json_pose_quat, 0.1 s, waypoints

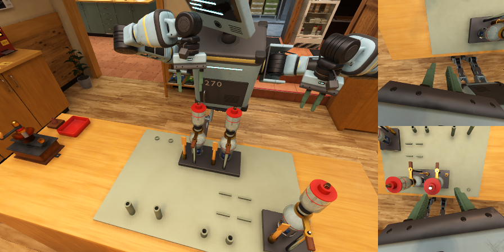R 425 -104 390, 22 7 -97, 26 -97 -1, 64. L 371 332 340, 0 -1 -100, -30 -95 1, 26. Base. Camera 1006 38 750, -71 -18 -68, -24 97 -1
{"right": {"position": [0.425, -0.104, 0.390], "rotation": [0.018, -0.984, -0.131, -0.116], "gripper": 0.064}, "left": {"position": [0.371, 0.332, 0.340], "rotation": [0.003, 0.988, -0.153, 0.000], "gripper": 0.026}, "base": [0.000, 0.000, 0.000]}

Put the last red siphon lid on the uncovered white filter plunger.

{"right": {"position": [0.409, -0.178, 0.390], "rotation": [0.013, -0.988, -0.132, -0.076], "gripper": 0.110}, "left": {"position": [0.372, 0.331, 0.340]}}
